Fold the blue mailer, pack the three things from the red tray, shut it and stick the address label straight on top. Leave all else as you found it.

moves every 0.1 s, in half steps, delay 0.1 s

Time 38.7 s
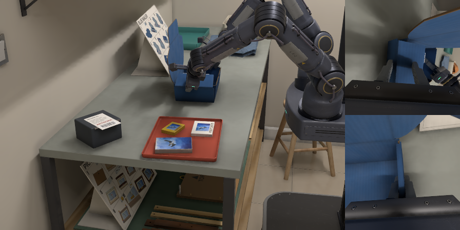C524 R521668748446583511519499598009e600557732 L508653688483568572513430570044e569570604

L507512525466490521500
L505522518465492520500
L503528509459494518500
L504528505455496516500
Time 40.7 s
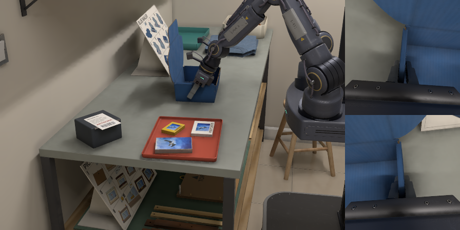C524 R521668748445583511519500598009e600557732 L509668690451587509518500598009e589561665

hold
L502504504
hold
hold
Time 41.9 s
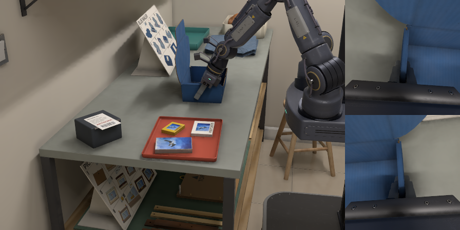C524 R529668745447584511519500598009e604554730 L517669688451586509519500598009e594558665

R501514498504500512500 L504504501500500500500
R498518499503500517500
R501520498502500518500
R503522499503498517500
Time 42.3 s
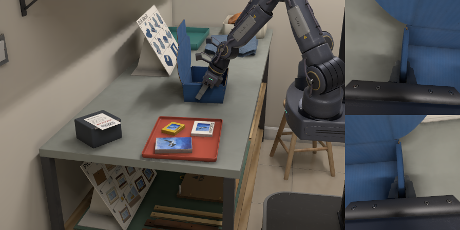C524 R529668745443581512519500598010e604554730 L518669688451586509519500598009e594558665

R504526498
hold
L502506501502500508500
L499510502501500516500
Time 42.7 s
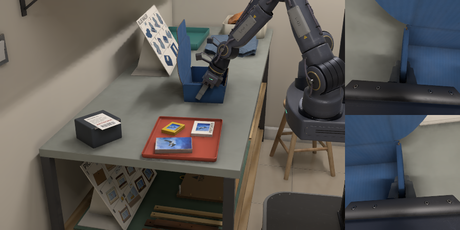C524 R529668745441580512519500598010e604555731 L518669687450586509519500598009e594558665

R506520499502500508500 L499514502504500519500
R507514497501500503500 L496518502504500522508
R507512497 L497520501505500525500
L499524502504500522500
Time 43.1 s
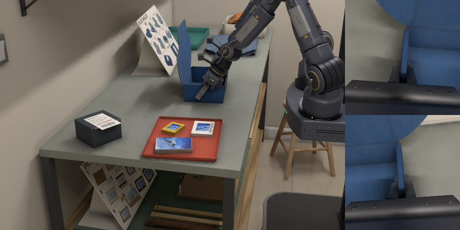C524 R529668745442580512519500598010e604555730 L517668688444582510518500598009e597559669

L503526499503500517500
L503528499
hold
hold
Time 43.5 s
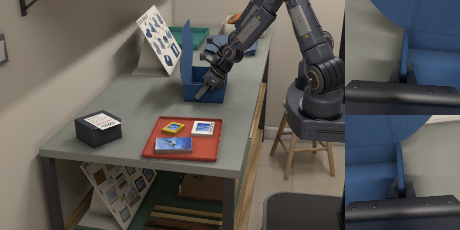C524 R529668745442580512519500598009e604555730 L516668688441580511519500598009e598560671

hold
R504512498501498506524 L503528499503500514523
hold
hold
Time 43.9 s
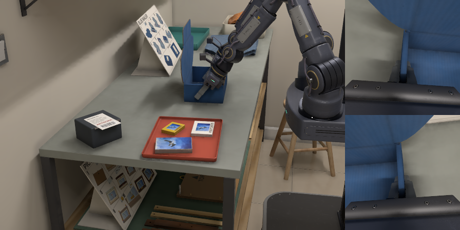C524 R529668745442581512519500598009e604555730 L516668688441580511519500598009e598560671

hold
R506512499501500506500
hold
R504512501505500506500 L503530495492500512500
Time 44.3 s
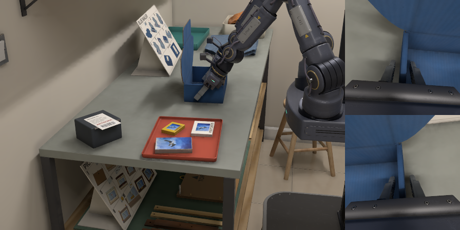C524 R529668745441580511519500598033e604554731 L516668688440579512519499598032e598560671

R505512503513500506500 L502528489478500514500
R505512506518500505500 L502524489477500516500
R507514507521500505500 L503524492487500515500
R507516505515500506500 L502520497
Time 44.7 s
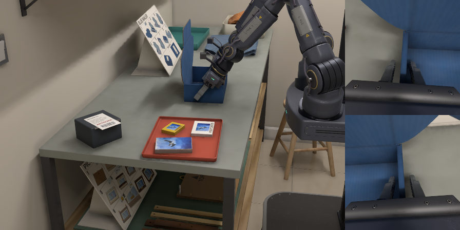C524 R529667746441579516518494598033e603555725 L516668687439579503519511598032e603562677

R506522502 L504510498
R507526500505500506500 L504504498
L506498499503500507500
R507518500 L506492502506498502500
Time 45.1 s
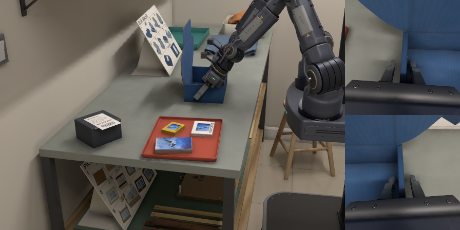C524 R529668747441578521518488598033e603556720 L516667686438578502519512597032e604563679

R506510502 L504484505511498498500
R511488498500502507500 L511460505511500495500
R519460494492502504500 L527428499509500494500
R521432490489502502500 L537410484507500490500
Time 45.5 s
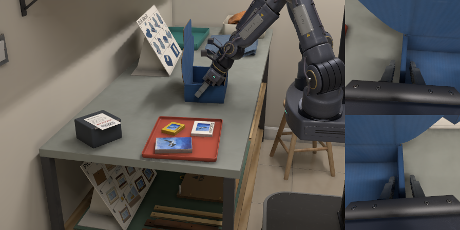C524 R530667746442579521518488598033e604555719 L517663687440580506518506598032e604558672

R526424491487502498500 L536412462504500483500
R527426492487500491500 L528428434500500476500
R533428501486502481500e569478506 L521446410496502471500
R543432508487502469500 L518456396494502467500
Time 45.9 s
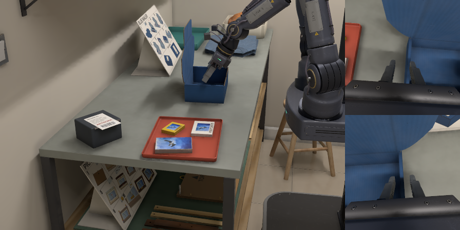C524 R535652745444582513519497598033e620547724 L524645679450586509519501598032e611547649

R553436515489502459500 L519458392493502464500
R559436523490504452500 L519458392493502464500
R561438525491504450500 L519458392492502466500
R551450521493502461500 L516464414492500473500
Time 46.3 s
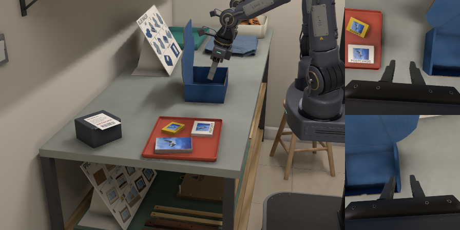C524 R546638748469595506520500598033e630545725 L528636657474596506521500598032e609544628

R528476512497502479500 L508482457496500485500
L502496489
R500500500
hold
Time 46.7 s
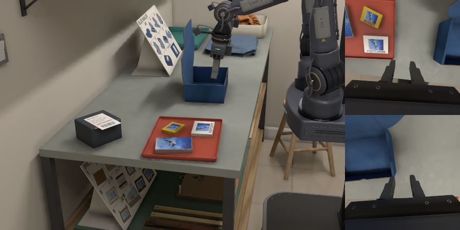C524 R552631750487599503522500598033e629545726 L530631646486599503522500598032e608545623

R503500499
hold
R503502499 L502502501
hold
R503500499
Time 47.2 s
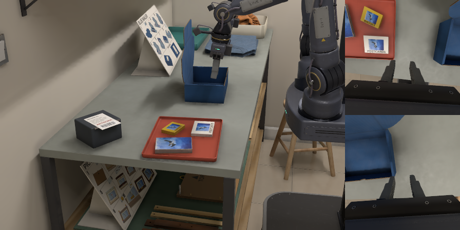C524 R552631750487599504522499598033e629545725 L530631646486599503521500598032e608545624

L501500498
hold
L499500497500504500534
L484504489497526501500
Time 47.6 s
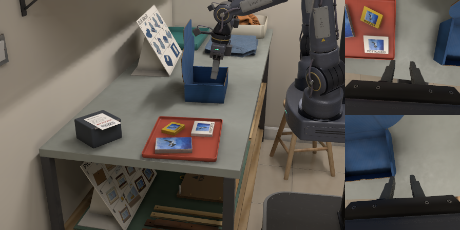C524 R552631750487599504522499598033e629545726 L530632646486599503522500598032e608545624

L467510477496550499500
L457514471495562497500
L457514471495564497500
L457514471496564499500
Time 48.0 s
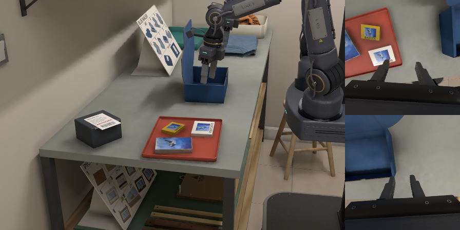C524 R552631750487599504522499598033e629545726 L522634641489599504555502584066e602546625

L457512471496564499500
L457512471494564498500
L459514472494564498500
L458514469496566499500
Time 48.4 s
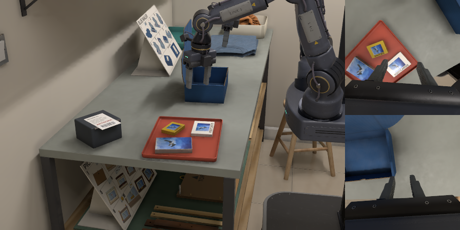C524 R552631750487599504522499598033e629545726 L513637635493600505587504550066e591550625

L457512468496566499500e450526499
L458512469494564498500
L457514471494564498500
L455516469496564499500
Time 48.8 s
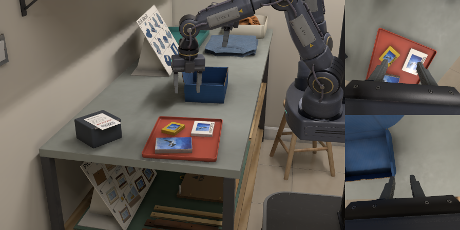C524 R552631750487599504522499598033e629544726 L503640628497600504600503504066e581556624

L457518471496564499500
L460532470494562498500
L462550471496558499500
L472578481497540501500
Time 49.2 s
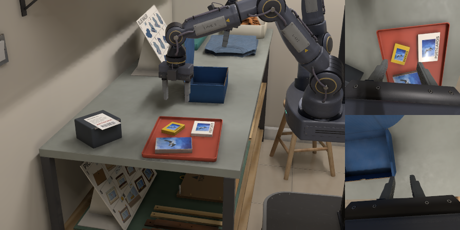C524 R552631750487599504522499598033e629544726 L494646622500600501591501459066e570564622

L488592492499518502500
L500564500
hold
hold
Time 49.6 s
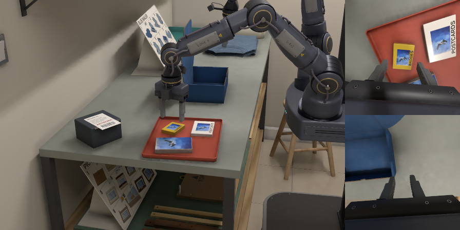C524 R552631750487599504522499598033e629544726 L491661620500600500585500447066e563571620

L503496499500500500500
hold
L502504501500500500503
L503526502
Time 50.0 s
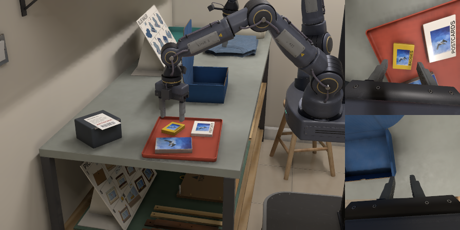C524 R552631750487599504522499598033e629544726 L491661620500600500585500447066e563571620

L507548505498500499500
L505552503e482522512
L503544502
L502522501
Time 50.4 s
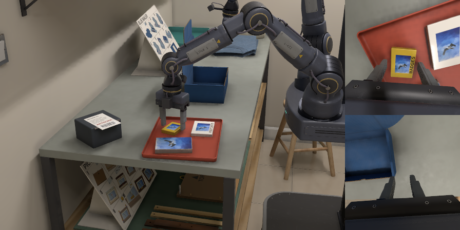C524 R552632750487599504522499598033e629545726 L491670620501600500585499447069e561574621

L503508499
hold
hold
L503498499500500500497
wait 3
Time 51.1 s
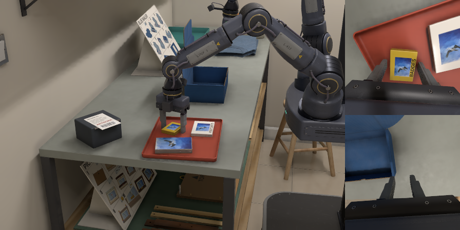C524 R552631750487599504522499598033e630545726 L491672620500600500585500447069e560575622

hold
L502498501500500500497
hold
L502498501500500500497
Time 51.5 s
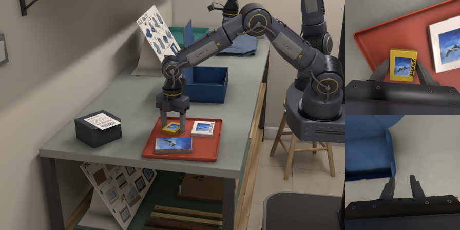C524 R552631750487599504522499598033e630545726 L491672620500600500585500447064e560575622

hold
L501498498500500500497
hold
L503500499500500500497
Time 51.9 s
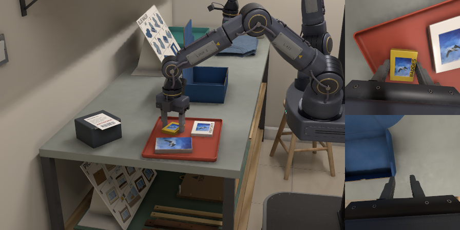C524 R552631750487599504522499598033e630545726 L491672620500600500585500447058e560575622

hold
L502498501500500500497
hold
L502498501500500500497
L502484501
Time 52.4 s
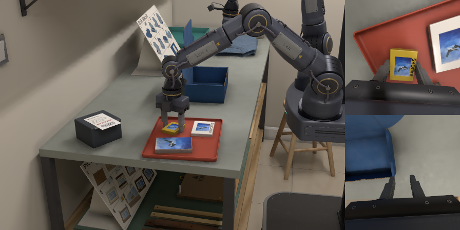C524 R552631750487599504522499598033e630545726 L491672620500600500585500447054e560575622

L503460499500500500497
L517444500500494500500
L542452499500484500500
L564468498500474500500
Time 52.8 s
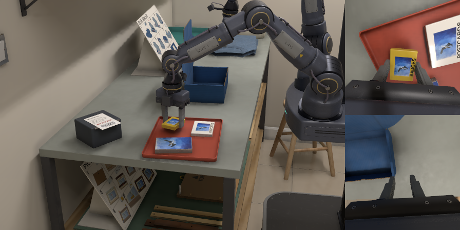C524 R552631750487599504522499598033e630545726 L492666620501600500585500448054e563572621

L581484495500466500500
L590494496500464500500
L595498495500462500500
L575498496500470500500e547466503
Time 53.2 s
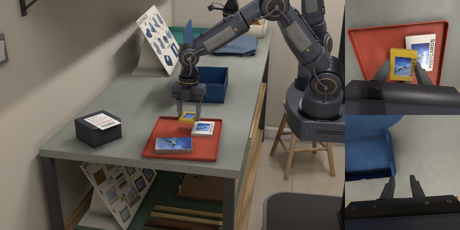C524 R552631750487599504522499598033e630545726 L508662619500600500595500469054e574561620

L537498499e520484506
R502500501 L509498501
hold
hold
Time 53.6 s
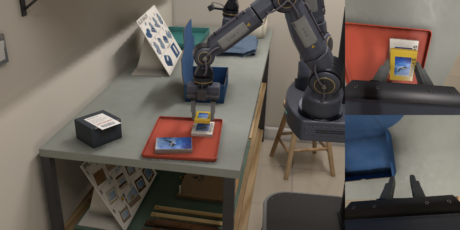C524 R552631750487599504522499598033e629544725 L518662619500600500598500481054e581556620

hold
L502498501500498500500
L502496501
hold
hold
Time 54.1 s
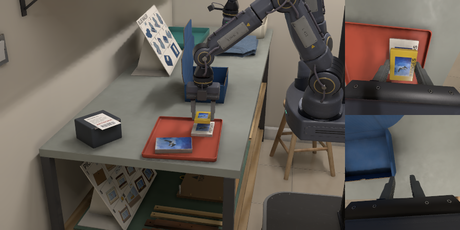C524 R552632750487599504522499598033e629544726 L518662619500600500598500482054e581556620

hold
L500512500
L500526500
L503532499500502500500
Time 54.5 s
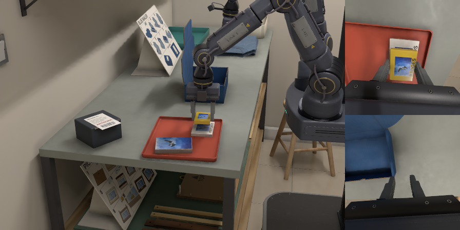C524 R552631750487599504522499598033e629544726 L517663619500600500598500482054e580557620

L503528499
L502516501
L502504501499500502500
hold
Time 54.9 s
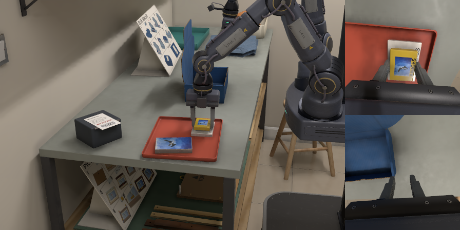C524 R552632750487599504522499598033e629544726 L518669619500600500598500481054e577559620

hold
L501498498500500500535
hold
hold
hold
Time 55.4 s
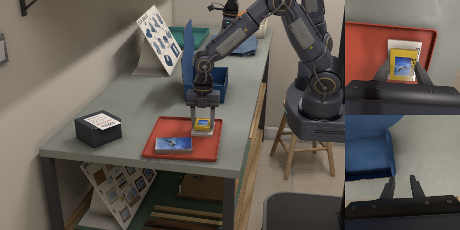C524 R552632750487599504522499598033e629544726 L517668619500600500598500481054e577559620

hold
hold
L502502501
L502514501
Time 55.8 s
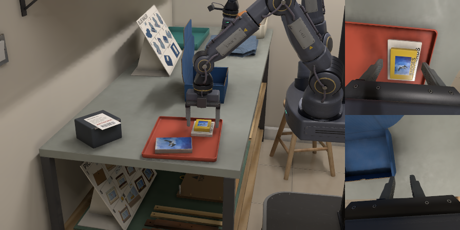C524 R552632750487599504522499598033e629544726 L517668619500600500598500481089e577559620

L503526499
L503520499
hold
hold
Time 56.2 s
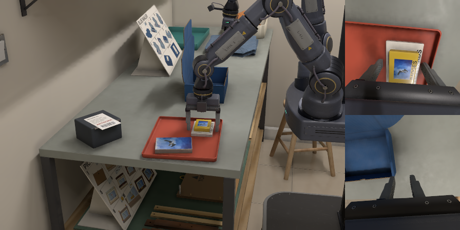C524 R552632750487599504522499598033e629544726 L517672619500600500598500481089e575560621

L502498501500500500497
hold
hold
hold
L503498499500500500497
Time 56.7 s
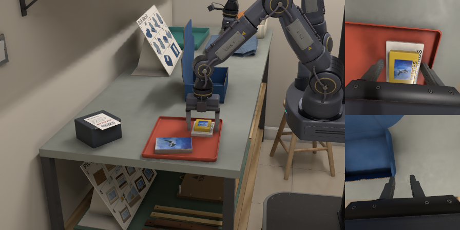C524 R552632750487599504522499598033e629544726 L517672619500600500598500481086e575560621

hold
L503498499500500500497
hold
L502498501500500500497
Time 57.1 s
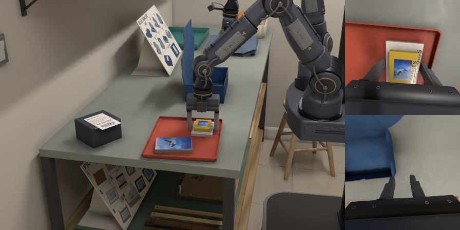C524 R552632750487599504522499598033e629544726 L518672619500600500598500481080e575560621

hold
L502500501500500500497
hold
L502498501500500500497
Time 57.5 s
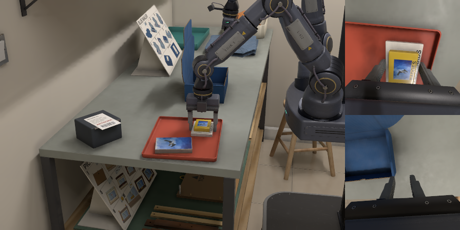C524 R552632750487599504522499598033e629544726 L518672619500600500598500481074e575560621

hold
L500494500499500502497
L499464497499498502497
L497436493500490500497
L487442484500472500500
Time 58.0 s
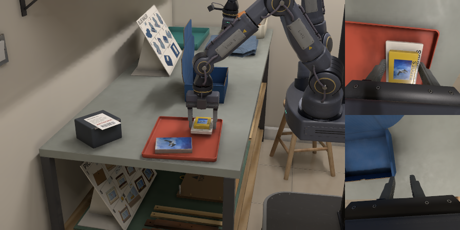C524 R552632750487599504522499598033e629544726 L517668619500600499598500483073e576559621

L478466473500454500497
L472488466500444500500
L470496462500442500500
L472498464500442500500
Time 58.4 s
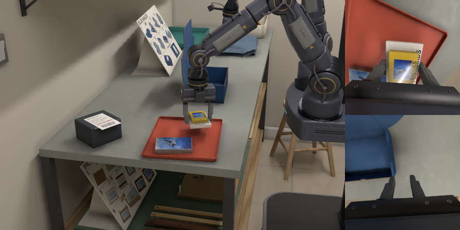C524 R552632750487599504522499598033e629544726 L512662613500600500599500517072e577559620

L472498464500442500500e472520512
L472498466499444502500e472522512
L470498465499444502500e473524508
L473498465500444500500e473526504
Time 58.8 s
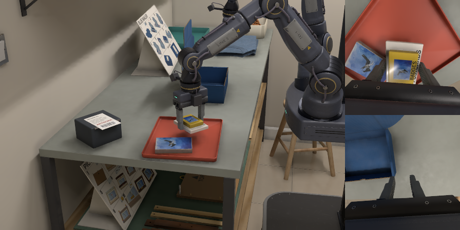C524 R552632750487599504522499598033e629544726 L505662605500600499583500556072e572563622

L472498464502442501500e469528503
L472498466501444503500e472526502
L472496464499444502500
L470498465500444500500
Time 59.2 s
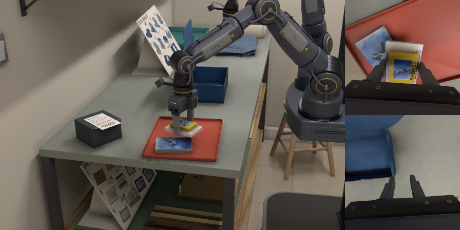C524 R552631750487599504522499598033e630544726 L499662597500600500552500585072e566568623

L470498465500442500500
L472498464499442502500
L475496466499446502500
L485498480500468500500
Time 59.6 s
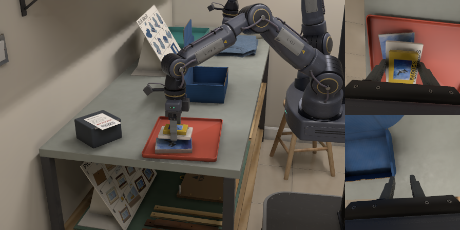C524 R552632750487599504522499598033e630545726 L492662590500600500512500599072e560575622

L496498495500490500500
hold
hold
L503508499
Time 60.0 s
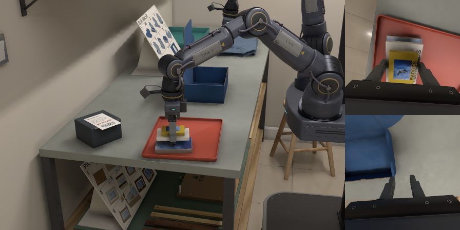C524 R552632750487599504522499598033e630544726 L491662588500600500503500600072e558578621

L503518499
L503524499500498500500
L503522499
L503514499
